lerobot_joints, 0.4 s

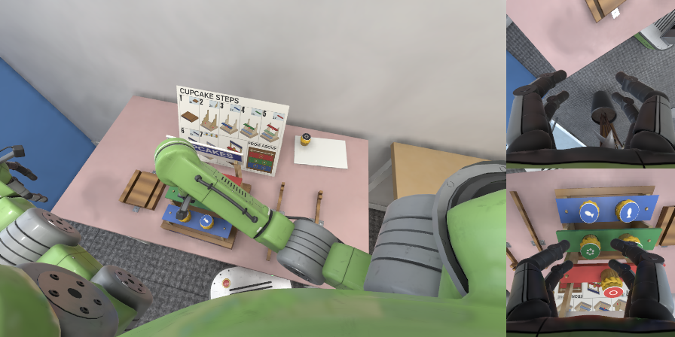R joints -49 -24 80 58 55 -149 44, 353 87 214, 8 -4 -100, 44 90 0, 59, tips 18 -38 146, 18 37 146, -18 37 147, -18 -38 147. L joints 45 11 73 27 58 -145 45, 434 555 265, 0 0 -100, -85 -53 0, 71, tips 18 44 146, 18 -43 146, -18 -44 147, -18 44 146. Torso joints 761. Base. Camera 97 -9 829, 47 -8 -88, -17 -98 0
{"right_j1.pos": -49.5, "right_j2.pos": -24.0, "right_j3.pos": 80.4, "right_j4.pos": 58.2, "right_j5.pos": 55.0, "right_j6.pos": -148.5, "right_j7.pos": 44.0, "right_grip.pos": 47, "right_thumb_x.pos": 18.4, "right_thumb_y.pos": -37.6, "right_thumb_z.pos": 146.4, "right_index_x.pos": 18.4, "right_index_y.pos": 37.2, "right_index_z.pos": 146.5, "right_middle_x.pos": -18.4, "right_middle_y.pos": 37.0, "right_middle_z.pos": 146.9, "right_ring_x.pos": -18.4, "right_ring_y.pos": -37.7, "right_ring_z.pos": 146.7, "left_j1.pos": 45.4, "left_j2.pos": 11.2, "left_j3.pos": 72.9, "left_j4.pos": 27.3, "left_j5.pos": 58.0, "left_j6.pos": -145.0, "left_j7.pos": 44.5, "left_grip.pos": 57, "left_thumb_x.pos": 18.2, "left_thumb_y.pos": 44.0, "left_thumb_z.pos": 146.2, "left_index_x.pos": 18.4, "left_index_y.pos": -43.4, "left_index_z.pos": 146.5, "left_middle_x.pos": -18.4, "left_middle_y.pos": -43.6, "left_middle_z.pos": 146.7, "left_ring_x.pos": -18.4, "left_ring_y.pos": 43.6, "left_ring_z.pos": 146.2, "t1.pos": 760.8, "forward.pos": 0.0, "left.pos": 0.0, "turn_left.pos": 0.0}

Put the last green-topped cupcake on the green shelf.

{"right_j1.pos": -60.0, "right_j2.pos": -29.4, "right_j3.pos": 87.5, "right_j4.pos": 55.3, "right_j5.pos": 55.1, "right_j6.pos": -148.8, "right_j7.pos": 54.7, "right_grip.pos": 47, "right_thumb_x.pos": 18.4, "right_thumb_y.pos": -37.9, "right_thumb_z.pos": 146.4, "right_index_x.pos": 18.4, "right_index_y.pos": 37.7, "right_index_z.pos": 146.5, "right_middle_x.pos": -18.4, "right_middle_y.pos": 37.4, "right_middle_z.pos": 146.9, "right_ring_x.pos": -18.4, "right_ring_y.pos": -38.2, "right_ring_z.pos": 146.7, "left_j1.pos": 45.4, "left_j2.pos": 11.2, "left_j3.pos": 72.8, "left_j4.pos": 27.4, "left_j5.pos": 58.0, "left_j6.pos": -144.9, "left_j7.pos": 44.5, "left_grip.pos": 57, "left_thumb_x.pos": 18.2, "left_thumb_y.pos": 44.3, "left_thumb_z.pos": 146.2, "left_index_x.pos": 18.4, "left_index_y.pos": -44.1, "left_index_z.pos": 146.5, "left_middle_x.pos": -18.4, "left_middle_y.pos": -43.9, "left_middle_z.pos": 146.7, "left_ring_x.pos": -18.4, "left_ring_y.pos": 43.9, "left_ring_z.pos": 146.2, "t1.pos": 760.8, "forward.pos": 0.1, "left.pos": 0.1, "turn_left.pos": 0.0}
